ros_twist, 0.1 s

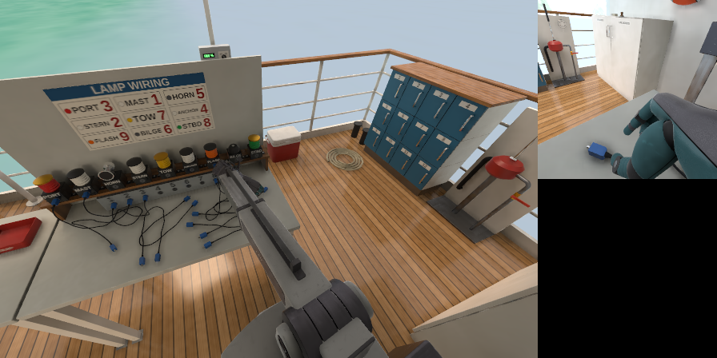R 684 -131 65, 25 -49 -84, -89 -45 0, 14, tips 15 24 122, 15 71 123, 6 36 87, -9 32 79, -18 32 70. Base. Camera 27 135 836, 64 -31 -71, -44 -90 0

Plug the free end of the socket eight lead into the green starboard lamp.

twist: {linear: {x: 0.050, y: -0.094, z: -0.111}, angular: {x: 0.00, y: 0.00, z: 0.00}}
gripper: {position: 0.014}
thumb: {thumb_x: 0.000, thumb_y: 0.000, thumb_z: 0.000}
index: {index_x: 0.000, index_y: 0.000, index_z: 0.000}
middle: {middle_x: 0.000, middle_y: 0.000, middle_z: 0.000}
ring: {ring_x: 0.000, ring_y: 0.000, ring_z: 0.000}
little: {little_x: 0.000, little_y: 0.000, little_z: 0.000}
cmd_vel: {linear: {x: 0.000, y: 0.000}, angular: {z: 0.00}}
